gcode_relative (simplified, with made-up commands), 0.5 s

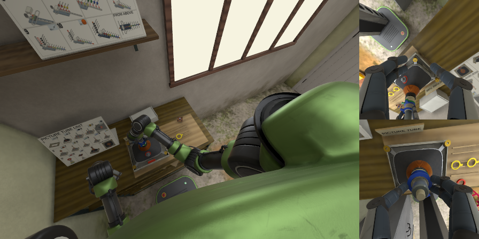R 485 78 1048, 10 -3 -99, 0 -100 3, 42, tips 0 -30 145, 12 30 146, -12 29 146. L 348 270 1073, 0 0 -100, 76 65 0, 46, tips 0 31 145, 12 -31 147, -12 -31 146. Base. Camera 94 -29 1820, 47 -23 -85, -43 -90 0

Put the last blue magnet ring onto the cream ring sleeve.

T1 G91 G1 X0.0 Y-0.6 Z-1.0 A-0.1 B1.1 C0.1 S27.5
T2 G91 G1 X0.0 Y0.0 Z0.0 A0.0 B0.0 C0.0 S45.7
